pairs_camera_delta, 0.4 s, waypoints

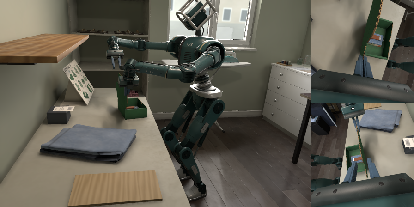R -257 -248 1598, 21 92 -34, -93 8 -35, 30. L -171 -59 1418, -20 69 70, 93 -9 35, 2. Base. Camera 600, 4 -94 -33

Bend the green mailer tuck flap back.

R: position x=+17 y=+60 z=-23 rotation rx=+0.2 ry=+0.4 rz=-0.2 | L: position x=+0 y=+1 z=+0 rotation rx=-0.2 ry=+0.3 rz=+0.0 grip=-2 | base forward=+0 left=+0 turn_left=+0.0
